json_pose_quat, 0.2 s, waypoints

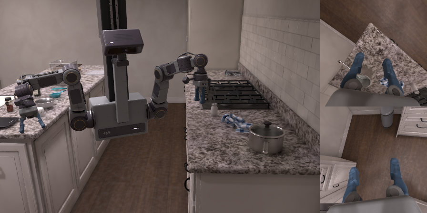R 260 -428 230, 61 11 -79, 4 -99 -11, 72. L 390 309 305, 8 -4 -100, -100 3 -8, 44. Base. Camera 1537 -298 701, -89 32 -32, 34 94 -2
{"right": {"position": [0.260, -0.428, 0.230], "rotation": [0.057, -0.945, -0.002, -0.322], "gripper": 0.072}, "left": {"position": [0.390, 0.309, 0.305], "rotation": [0.012, -0.697, 0.716, -0.043], "gripper": 0.044}, "base": [0.000, 0.000, 0.000]}

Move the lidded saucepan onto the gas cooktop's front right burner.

{"left": {"position": [0.403, 0.345, 0.290], "rotation": [0.004, -0.607, 0.794, 0.038]}}
